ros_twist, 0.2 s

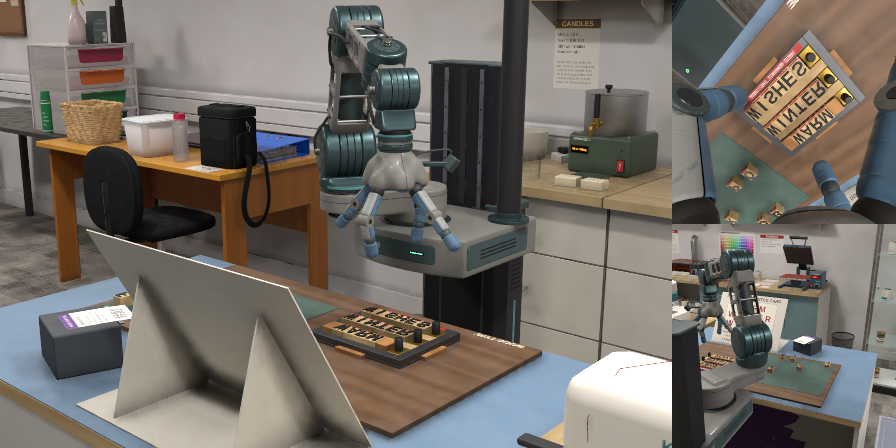R 424 239 182, 0 0 -100, 100 0 0, 100, tips 0 -59 157, 124 0 138, 0 59 157, -124 0 138. Base. Camera 1594 1189 585, -71 -66 -24, -68 73 -1

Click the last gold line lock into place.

finished: true
